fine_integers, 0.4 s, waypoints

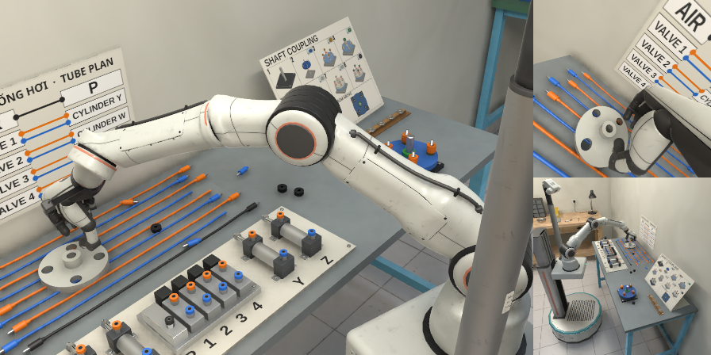R 699 527 69, 0 -1 -100, 93 36 -1, 28, tips 23 32 155, 23 101 157, 9 62 105, -14 57 94, -31 56 84. Base. Camera -376 625 880, 73 -39 -56, -50 -87 -4
69904,52737,6860,17765,25892,-131,2814,2304,3214,15467,2321,10120,15650,916,6195,10535,-1391,5709,9391,-3068,5590,8423,0,0,0

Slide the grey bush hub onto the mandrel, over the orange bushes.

70054,53134,6986,17771,25928,63,2842,2328,3151,15413,2314,10124,15644,918,6196,10547,-1386,5684,9332,-3003,5589,8340,-8,-7,2
